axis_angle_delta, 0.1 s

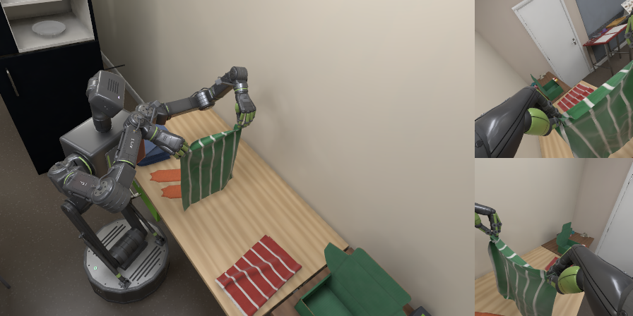R 337 114 1285, 24 53 -81, 97 -6 24, 0, tips 15 41 124, 22 50 126, 5 48 126, -13 47 122, -28 48 109. L 445 373 1289, 14 -24 -96, -79 56 -26, 0, tips 14 -41 125, 22 -50 125, 3 -49 126, -13 -47 122, -28 -49 109. Base. Camera 854 -647 2217, -25 65 -72, 86 48 14

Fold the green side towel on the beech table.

right position: -0.1 0.0 -1.8; rotation: -0.68 -0.73 0.10 0.2; thumb: 0.5 3.8 -2.2; index: -0.3 -2.4 -1.2; middle: 0.0 -1.2 -0.7; ring: 0.0 0.1 0.0; little: 0.0 0.0 0.0
left position: 0.0 0.1 -1.9; rotation: 0.10 -0.99 -0.04 0.5; thumb: 0.7 -3.9 -2.3; index: -0.4 2.3 -1.2; middle: 0.2 1.3 -0.8; ring: 0.0 -0.1 0.0; little: 0.0 -0.1 0.0
base: 0.0 0.0 0.0
